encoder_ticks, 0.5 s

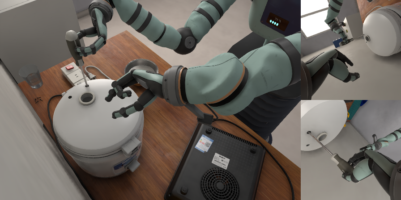R joints 65 4 50 88 77 -108 -106, 682 -275 393, 100 4 -8, -4 100 -4, 23, tips 13 20 104, 20 56 105, 4 55 105. L joints 127 24 -137 47 37 37 18, 723 -46 427, 85 -25 -47, 28 96 0, 15, tips 13 -20 104, 13 -59 105, 5 -37 62. Torso joints 242. Camera 834 185 778, -39 -45 -80, -76 65 1
2791,2090,2616,3047,2919,819,843,23,13,20,104,20,56,105,4,55,105,3494,2317,484,2586,2468,2471,2254,15,13,-20,104,13,-59,105,5,-37,62,242

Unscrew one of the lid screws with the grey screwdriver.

2845,2014,2685,3096,2780,816,827,8,17,36,100,19,49,103,4,48,101,3494,2320,486,2591,2470,2468,2250,15,13,-20,104,12,-59,105,5,-37,63,243
